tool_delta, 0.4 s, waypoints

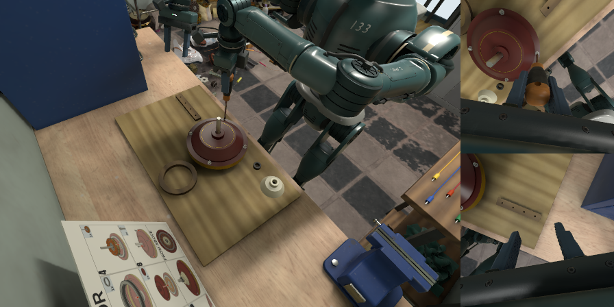R -144 474 738, -12 94 -33, -94 0 34, 54. L 28 459 563, 0 100 1, 38 -2 93, 30. Base. Camera 667, 6 82 57, 100 -8 0

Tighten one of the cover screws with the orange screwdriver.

R500500500 L500499501501499601489 B500500500
